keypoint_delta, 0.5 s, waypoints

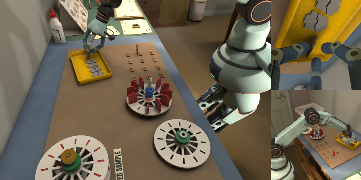R -224 424 781, -48 85 -21, -78 -52 -34, 23, tips 0 -20 147, 16 10 146, -16 10 146. Base. Camera 487, 0 66 75, 100 0 0

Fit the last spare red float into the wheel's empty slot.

R528467510505503501498499498t500501500i501501500m499499501 B500500500
